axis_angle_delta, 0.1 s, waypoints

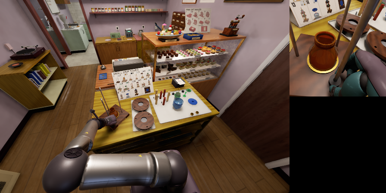R 532 269 50, 37 15 -92, 35 -94 -2, 12, tips 14 28 124, 15 65 125, 7 45 63, -10 43 56, -22 42 51. Base. Camera 20 132 773, 68 -22 -70, -30 -95 0

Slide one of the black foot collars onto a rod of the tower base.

position: -0.1 0.0 -0.5; gripper: 0.0; thumb: 0.1 0.1 -0.1; index: 0.0 -0.1 0.0; middle: 0.0 -0.1 0.1; ring: 0.0 0.0 0.0; little: 0.1 -0.1 0.1
